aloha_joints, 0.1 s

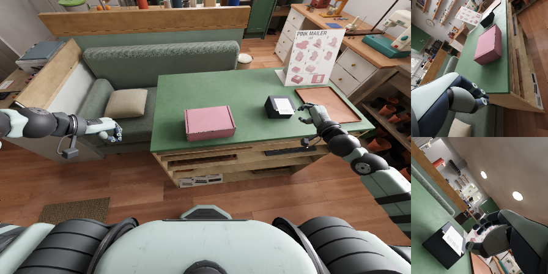R joints 140 108 35 120 7 19 -102, 513 -404 1009, 68 3 -74, 74 3 68, 24, tips 13 21 105, 20 58 105, 5 58 105, -9 34 55. L joints 153 91 53 126 73 -16 -87, 381 323 1019, 0 -1 -100, -77 64 0, 0, tips 12 -35 104, 17 -42 105, 4 -41 105, -10 -42 102. Torso joints 722. Base. Head 0 57. Camera 117 5 1442, 54 0 -84, 0 -100 0
[2.675, 1.583, 0.916, 2.195, 1.280, -0.276, -1.519, 0.00, 0.012, -0.035, 0.104, 0.017, -0.042, 0.105, 0.004, -0.041, 0.105, -0.010, -0.042, 0.102, 2.439, 1.883, 0.610, 2.098, 0.128, 0.334, -1.782, 0.30, 0.013, 0.021, 0.105, 0.020, 0.058, 0.105, 0.005, 0.058, 0.105, -0.009, 0.034, 0.055, 0.722, 0.000, 0.000, 0.000, -0.002, 0.999]

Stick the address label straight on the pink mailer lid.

[2.667, 1.556, 0.909, 2.201, 1.257, -0.270, -1.495, 0.00, 0.013, -0.040, 0.103, 0.017, -0.038, 0.104, 0.004, -0.039, 0.104, -0.010, -0.042, 0.102, 2.443, 1.871, 0.594, 2.072, 0.117, 0.317, -1.781, 0.30, 0.013, 0.021, 0.104, 0.020, 0.058, 0.105, 0.005, 0.058, 0.105, -0.008, 0.034, 0.055, 0.722, -0.005, 0.010, -0.017, -0.002, 0.998]
